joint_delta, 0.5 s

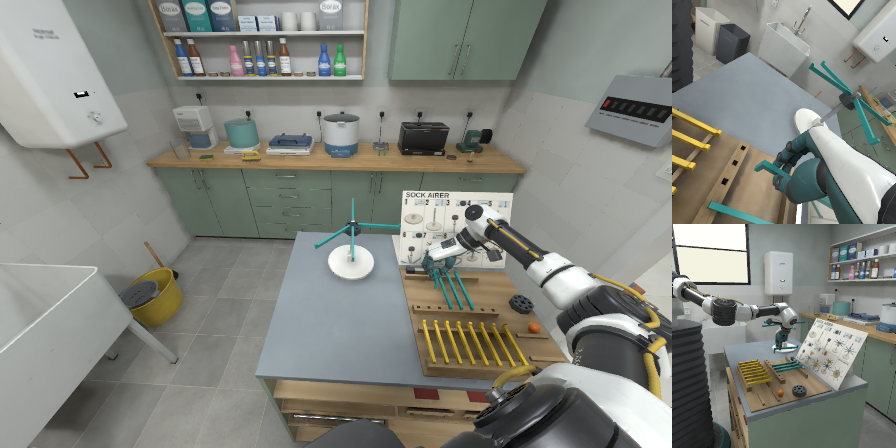R joints 5 71 78 105 -79 -69, 367 -540 122, -5 2 -100, 57 82 -1, 4, tips 15 37 124, 24 55 126, 7 56 126, -10 41 58, -21 41 53. Torso joints 455. Base. Camera 68 -45 692, 72 -34 -60, -43 -90 0

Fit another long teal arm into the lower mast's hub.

R701409517326442714496t501509497i499494498m499497499r500501499l500500500 B500500500
